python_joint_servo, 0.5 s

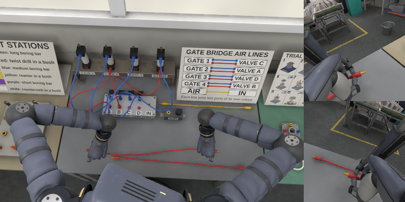R joints 89 54 -118 113 101 -91 -110, 329 -310 78, 6 -31 -95, -99 13 -10, 2, tips 18 35 106, 18 58 107, 6 45 63, -10 43 56, -22 42 51. L joints 91 37 -124 118 -78 88 78, 300 242 73, 10 35 -93, 99 -12 6, 2, tips 18 -35 106, 18 -58 107, 6 -45 63, -10 -43 56, -22 -42 51. Torso joints 742. Base. Camera 82 -48 1191, 40 2 -92, 5 -100 0
right.servo_j([1.552, 0.950, -2.060, 1.977, 1.762, -1.580, -1.913])
right.gripper.move(0.002)
right.move_thumb(0.018, 0.035, 0.106)
right.move_index(0.018, 0.058, 0.107)
right.move_middle(0.006, 0.045, 0.063)
right.move_ring(-0.010, 0.043, 0.056)
right.move_little(-0.022, 0.042, 0.051)
left.servo_j([1.580, 0.651, -2.166, 2.063, -1.359, 1.530, 1.355])
left.gripper.move(0.002)
left.move_thumb(0.018, -0.035, 0.106)
left.move_index(0.018, -0.058, 0.107)
left.move_middle(0.006, -0.045, 0.063)
left.move_ring(-0.010, -0.043, 0.056)
left.move_little(-0.022, -0.042, 0.051)
torso.move(0.742)
base.move(0.000, 0.000, 0.000)

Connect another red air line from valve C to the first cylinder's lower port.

right.servo_j([1.740, 1.140, -1.920, 2.171, 1.910, -1.486, -1.759])
right.gripper.move(0.000)
right.move_thumb(0.020, 0.051, 0.097)
right.move_index(0.021, 0.043, 0.098)
right.move_ring(-0.010, 0.042, 0.056)
left.servo_j([1.840, 0.832, -2.077, 2.226, -1.376, 1.669, 1.059])
left.gripper.move(0.000)
left.move_thumb(0.020, -0.050, 0.097)
left.move_index(0.021, -0.044, 0.099)
left.move_middle(0.007, -0.044, 0.063)
left.move_little(-0.021, -0.041, 0.051)
